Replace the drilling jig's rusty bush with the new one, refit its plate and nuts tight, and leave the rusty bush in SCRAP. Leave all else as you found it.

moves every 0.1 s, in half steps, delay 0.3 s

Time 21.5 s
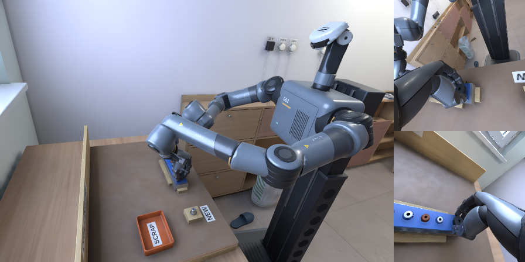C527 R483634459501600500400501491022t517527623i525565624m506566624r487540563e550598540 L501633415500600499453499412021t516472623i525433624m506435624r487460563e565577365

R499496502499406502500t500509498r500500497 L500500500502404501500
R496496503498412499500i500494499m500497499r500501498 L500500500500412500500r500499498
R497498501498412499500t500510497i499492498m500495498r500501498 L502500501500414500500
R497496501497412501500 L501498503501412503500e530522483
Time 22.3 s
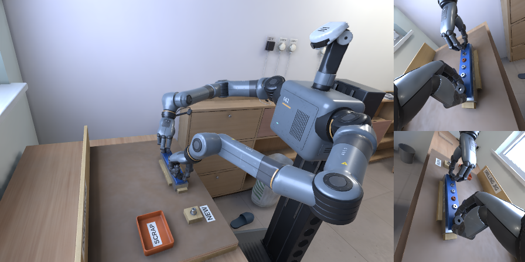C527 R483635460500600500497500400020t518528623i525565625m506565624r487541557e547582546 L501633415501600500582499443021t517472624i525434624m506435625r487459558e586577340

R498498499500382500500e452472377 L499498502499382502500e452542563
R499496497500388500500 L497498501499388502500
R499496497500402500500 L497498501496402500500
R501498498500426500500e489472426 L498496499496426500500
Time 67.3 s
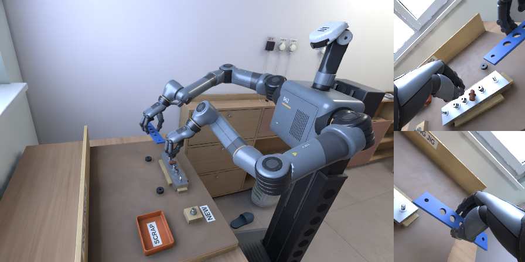C527 R462626485500600500413500450037t517520623i526573625m506573625r486542556e551562555 L491624439494600497592506538000t516456622i524447624m506450623r487460565e566590373

L501510503501528498500t500526502m500477502
L502510505501532498500t499522502i502484501m500483501
L502508505501532498500i501493500
L502508505500530500500
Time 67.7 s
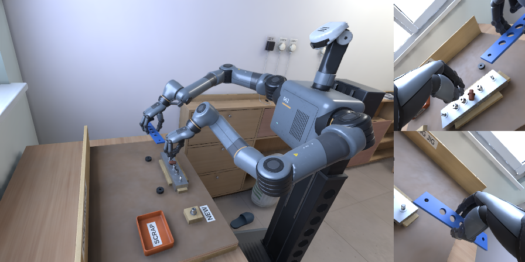C527 R462626485500600500413500450037t517520623i526573625m506573625r486542556e551562555 L491625439494600498595506530002t517460622i525441624m506442624r487460565e567590371

L500508504502526501500t500501500
L502506505503520499500t501500500i500501500
L502504501501514498500
hold
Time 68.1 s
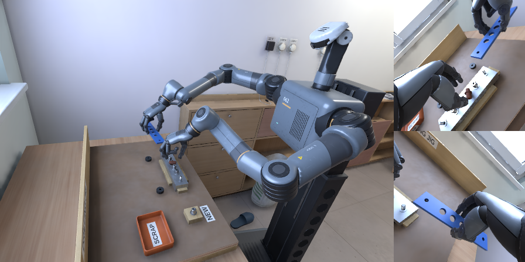C527 R462626485500600500413500450037t517520623i526573625m506573625r486542556e551562555 L491627440495600499600505507039t516481624i526425625m506425625r487460566e569590366

hold
L499504502500502500500
L500510500
L502518501501504498500
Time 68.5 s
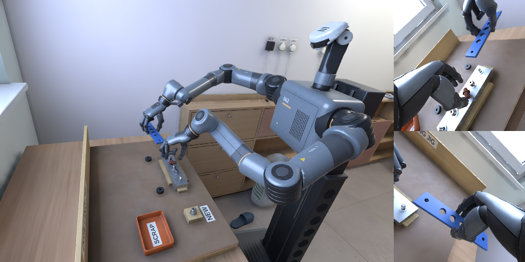C527 R462626485500600500413500450037t517520623i526573625m506573625r486542556e551562555 L491629441496600500600504495039t517481624i526426625m506425625r487460566e570590364

L500522500501504498500e501500498
L500522500501504498500
L501518498499504497500t500497500i500503500m500503500
L500514500t500496499i500503499m500502499
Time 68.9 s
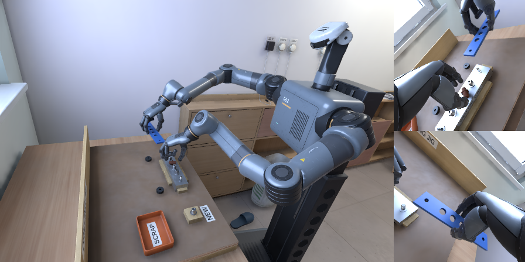C527 R462626485500600500413500450037t517520623i526573625m506573625r486542556e551562555 L491631441497600500600503493039t517481624i526426625m506425625r487460566e570591364

L500508500500502500500t500491499i500506499m500504499r500499498
L502504501t500499500i500502500m500501500r500500501
Lt500496500i500503500m500503500r500500499
Lt500502500i500498500m500501500r500500501
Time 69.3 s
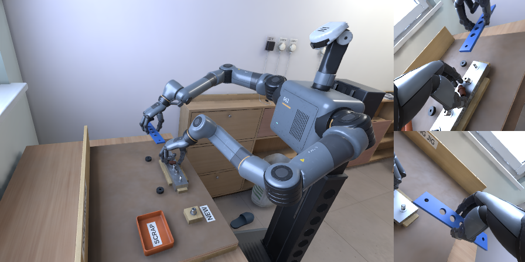C527 R462626485500600500413500450037t517520623i526573625m506573625r486542556e551562555 L491635441498600500600502491035t517479624i526428625m506427625r487460566e570591364

Lt500499500i500503500m500502500
Lt500497500i500505500m500504500
Li500505500
Lt500501500i500499500m500505500
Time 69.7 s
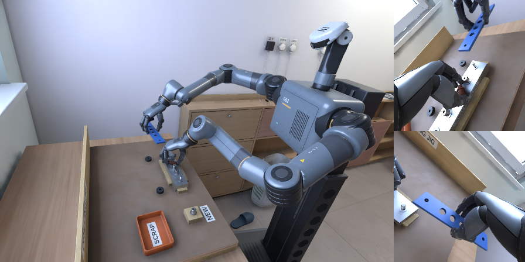C527 R462626485499600500413500450037t517520623i526573625m506573625r486542556e551562555 L491636441498600500600502490029t517475623i526431625m506430624r487460566e571591364

L501500498m500502500
Lt500494499i500505499m500502499
Lt501489498i499508498m500503498r500500497
Lt500492499i499506499m500502499
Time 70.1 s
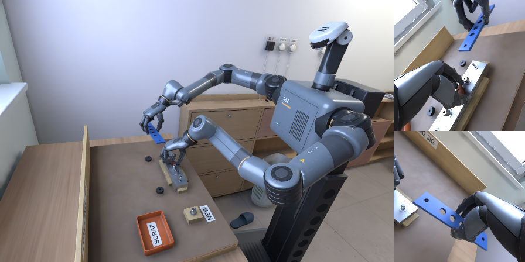C527 R462626485500600500413500450037t517520623i526573625m506573625r486542556e551562555 L491636441498600500600502490026t517475624i525432625m506433625r487460566e571591364

Lt501492499i500506499r500500497
Lt501491498i499507499m500502500r500500497
Lt502490498i499508498m500503499r500500497
Lt502489498i499509498m500504499
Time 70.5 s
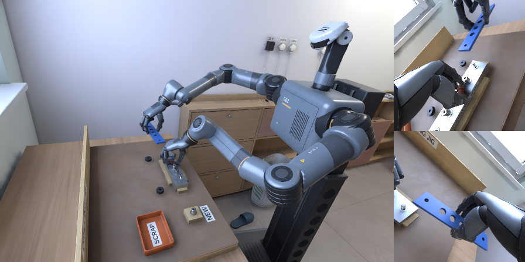C527 R462626485499600500413500450037t517520623i526573625m506573625r486542556e551562555 L491636441498600500600502490023t516474623i525433625m506435624r487459564e571591364

Lr500500497
Lm500502500
hold
Lt502489497r500499498
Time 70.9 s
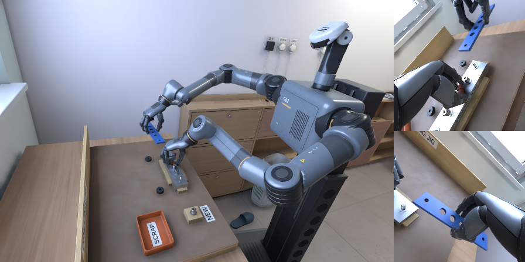C527 R462626485500600500413500450037t517520623i526573625m506573625r486542556e551562555 L491636441498600500600502490022t516473623i525433625m506437623r487459561e571591364

L500498500
L500494500
L500490500i499510497r500499499
L502488501
